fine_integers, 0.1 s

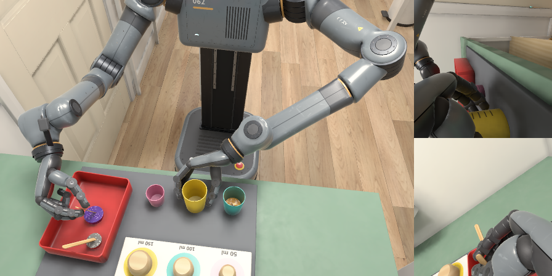R 730 -227 114, 27 88 -39, 90 -38 -22, 3, tips 17 35 123, 24 56 125, 6 55 124, -14 43 57. L 622 9 39, 76 -14 -63, 17 99 -1, 52, tips 17 -10 124, 26 -77 125, 6 -79 124, -15 -78 121. Camera 976 98 752, -60 -10 -79, -17 99 0
72955,-22676,11375,-18586,-10461,-10230,347,1696,3549,12283,2428,5589,12482,560,5504,12430,-1357,4301,5675,62164,919,3921,1890,22500,-990,5194,1651,-976,12355,2628,-7703,12481,560,-7937,12445,-1534,-7768,12086

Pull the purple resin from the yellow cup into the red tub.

72908,-22891,12152,-18583,-10465,-10230,3185,1696,1949,12383,2628,7188,12482,560,7204,12430,-1360,4224,6136,61540,1113,4504,1883,22489,-996,7229,1651,24,12355,2728,-9103,12481,560,-9337,12445,-1634,-9268,12086
